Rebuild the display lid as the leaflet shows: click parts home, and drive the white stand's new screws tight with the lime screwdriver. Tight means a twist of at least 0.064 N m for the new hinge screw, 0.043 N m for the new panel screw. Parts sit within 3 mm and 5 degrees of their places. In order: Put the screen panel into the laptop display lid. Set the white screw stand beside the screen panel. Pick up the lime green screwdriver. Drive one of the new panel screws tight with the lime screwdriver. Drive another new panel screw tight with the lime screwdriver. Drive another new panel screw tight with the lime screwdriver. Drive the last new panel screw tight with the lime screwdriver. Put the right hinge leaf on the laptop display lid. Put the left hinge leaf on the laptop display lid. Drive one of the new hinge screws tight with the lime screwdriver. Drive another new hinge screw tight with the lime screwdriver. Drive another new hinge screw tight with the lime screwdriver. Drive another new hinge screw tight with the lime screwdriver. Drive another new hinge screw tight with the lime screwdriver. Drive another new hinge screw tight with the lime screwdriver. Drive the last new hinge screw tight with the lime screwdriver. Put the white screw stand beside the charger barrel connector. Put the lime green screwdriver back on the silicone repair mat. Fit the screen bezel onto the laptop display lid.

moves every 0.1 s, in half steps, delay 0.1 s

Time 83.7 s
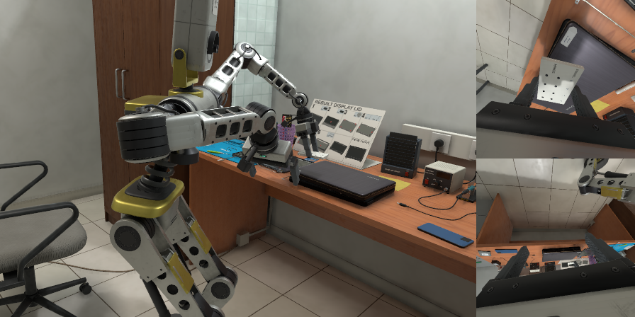C517 R529589498526582551411500545110e462545421 L579610633528594480552503586063e506519660

hold
hold
hold
hold
L499492504
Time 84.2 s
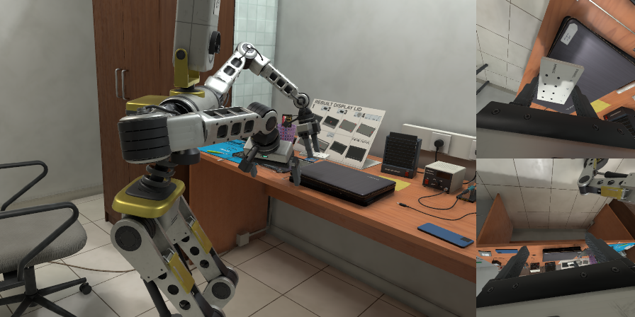C517 R529589498526582551411500545110e462545421 L580610633528594480552503585063e506519660

L495486513
L486488533500496500500
L475498557500494500500
L465514579502492501500
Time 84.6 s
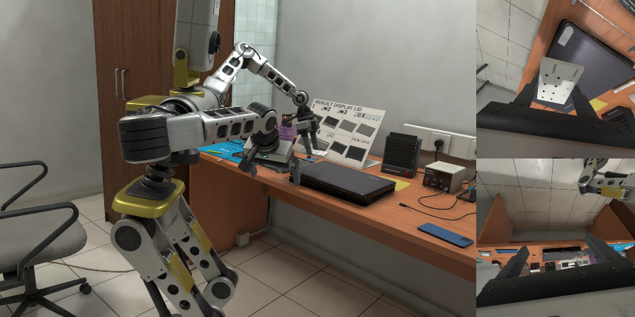C517 R529589498526582551411500545110e462545421 L577608638528594481550503586063e500520664

L460528594501490503500
L457534599501490503500
L457536601502492501500
L457536601502490501500
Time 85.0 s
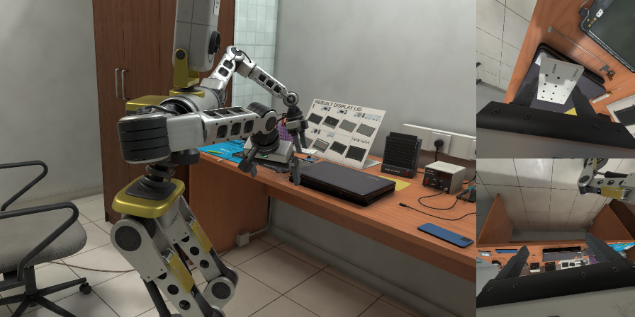C517 R529589498526582551411500545110e462545421 L569614658529594483545503589063e490525670

L457536601502490501500
L456536603502490501500
L457536601502490501500
L459536602502490501500
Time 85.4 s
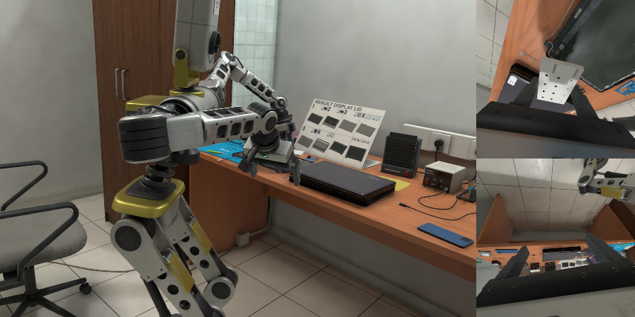C517 R529589498526582551411500545110e462545421 L559622680530594486538502592063e484531673

L459536602502490501500
L457536601502490501500
L458536598502490501500
L463538584502492501500
